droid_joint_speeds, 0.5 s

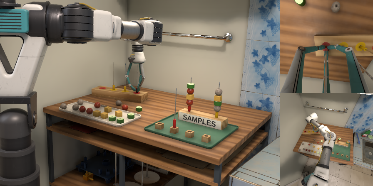R joints 84 47 -87 66 86 -84 -12, 689 -442 60, 0 0 -100, 86 52 0, 8, tips 0 -12 199, 8 6 198, -8 5 199. Torso joints 327. Base. Camera -1043 -327 501, 96 -7 -26, -7 -100 2

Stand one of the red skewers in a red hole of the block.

[0.00, 0.00, 0.00, 0.00, 0.00, 0.00, 0.00, 0.88, 0.000, -0.020, 0.002, 0.019, 0.010, 0.003, -0.019, 0.010, 0.003, 0.000, 0.000, 0.000, 0.000]
